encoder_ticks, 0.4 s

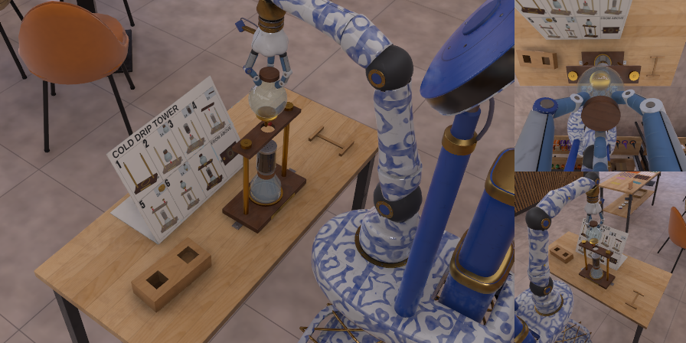R joints 10 9 1 77 1 95 115, 462 -59 450, 0 2 -100, -55 -83 -2, 39, tips 0 -26 145, 23 14 146, -25 15 146. Torso joints 471. Base. Camera -211 1041 1435, 38 -59 -71, -84 -55 1
2162,2146,2063,2922,2058,3125,3356,39,0,-26,145,23,14,146,-25,15,146,471,0,0,2048

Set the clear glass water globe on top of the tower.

2169,2144,2057,2929,2055,3124,3349,24,0,0,132,-12,-5,124,11,-6,123,471,0,0,2048
